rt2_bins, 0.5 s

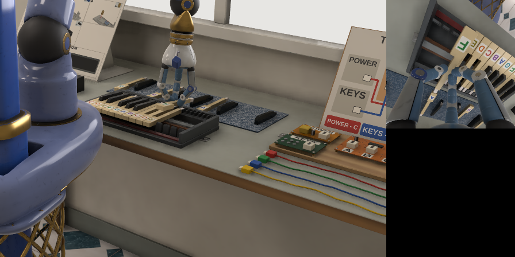R 364 -199 82, -9 2 -100, 25 97 -1, 6, tips 0 -15 146, 6 7 143, -5 7 143. Base. Camera -1140 -750 611, 89 29 -35, 33 -94 5

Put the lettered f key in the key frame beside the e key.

0 120 135 120 128 129 128 235 128 128 128 128 128 128 128 128 128 128 128 128
